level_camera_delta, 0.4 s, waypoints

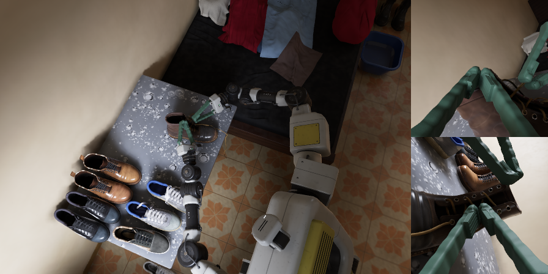R -106 1418 679, -80 6 -60, -24 -95 22, 0. L -158 1352 625, -17 -8 98, 69 70 18, 0. Camera 1540, -3 93 38, 100 4 0

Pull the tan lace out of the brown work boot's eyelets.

R498505505500500500501 L498511501498500500501
